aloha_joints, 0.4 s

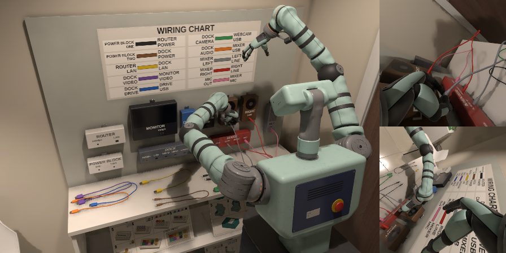R joints 141 44 -69 50 145 -116 -1, 535 -82 606, 44 -29 -85, 27 94 -18, 81, tips 13 -10 103, 18 89 104, 3 90 105. L joints 97 34 -65 68 119 -69 -25, 618 -32 229, 28 -1 -96, -1 100 -1, 0, tips 16 -31 91, 16 -47 92, 5 -38 53. Torso joints 204. Base. Camera -504 613 921, 82 -31 -48, -35 -94 1
[1.689, 0.589, -1.130, 1.179, 2.076, -1.207, -0.433, 0.00, 0.016, -0.031, 0.091, 0.016, -0.047, 0.092, 0.005, -0.038, 0.053, 2.464, 0.764, -1.197, 0.867, 2.523, -2.030, -0.020, 1.00, 0.013, -0.010, 0.103, 0.018, 0.089, 0.104, 0.003, 0.090, 0.105, 0.204, 0.000, 0.000, 0.000]

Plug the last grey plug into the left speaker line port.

[1.700, 0.598, -1.136, 1.205, 2.036, -1.190, -0.422, 0.00, 0.016, -0.035, 0.089, 0.017, -0.039, 0.086, 0.005, -0.038, 0.053, 2.464, 0.763, -1.197, 0.867, 2.522, -2.030, -0.021, 1.00, 0.013, -0.010, 0.103, 0.018, 0.089, 0.104, 0.003, 0.090, 0.105, 0.205, 0.000, 0.000, 0.000]
